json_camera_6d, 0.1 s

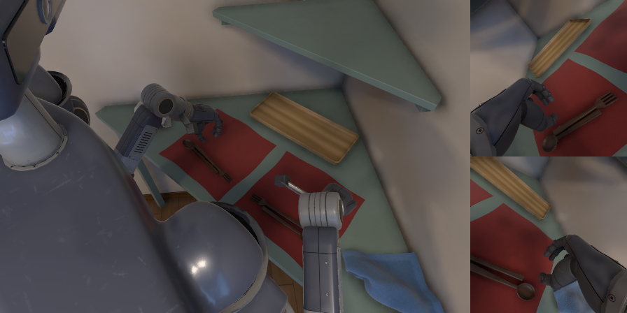R 225 140 736, 4 59 81, 66 -62 42, 35, tips 14 22 125, 24 72 125, 6 71 126, -10 40 66, -21 40 59. L -81 -65 912, 4 59 81, -80 50 -33, 25, tips 15 -27 124, 24 -67 125, 7 -67 125, -10 -40 66, -22 -39 59. Base. Camera 776, -5 -59 -81
{"right": {"position": [0.225, 0.140, 0.736], "rotation": [-0.748, -0.518, 0.415, 0.663, -0.622, 0.417], "gripper": 0.035, "thumb": [0.014, 0.022, 0.125], "index": [0.024, 0.072, 0.125], "middle": [0.006, 0.071, 0.126], "ring": [-0.010, 0.040, 0.066], "little": [-0.021, 0.040, 0.059]}, "left": {"position": [-0.081, -0.065, 0.912], "rotation": [0.598, 0.633, -0.492, -0.801, 0.503, -0.325], "gripper": 0.025, "thumb": [0.015, -0.027, 0.124], "index": [0.024, -0.067, 0.125], "middle": [0.007, -0.067, 0.125], "ring": [-0.010, -0.040, 0.066], "little": [-0.022, -0.039, 0.059]}, "base": [0.000, 0.000, 0.000]}

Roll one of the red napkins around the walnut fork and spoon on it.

{"right": {"position": [0.222, 0.140, 0.733], "rotation": [-0.748, -0.517, 0.417, 0.662, -0.624, 0.415], "gripper": 0.035, "thumb": [0.015, 0.022, 0.125], "index": [0.023, 0.072, 0.125], "middle": [0.006, 0.071, 0.126], "ring": [-0.010, 0.040, 0.065], "little": [-0.021, 0.039, 0.059]}, "left": {"position": [-0.084, -0.065, 0.911], "rotation": [0.598, 0.632, -0.493, -0.800, 0.505, -0.323], "gripper": 0.025, "thumb": [0.015, -0.027, 0.124], "index": [0.023, -0.066, 0.125], "middle": [0.007, -0.067, 0.125], "ring": [-0.010, -0.040, 0.066], "little": [-0.021, -0.039, 0.059]}, "base": [-0.028, 0.021, -0.002]}
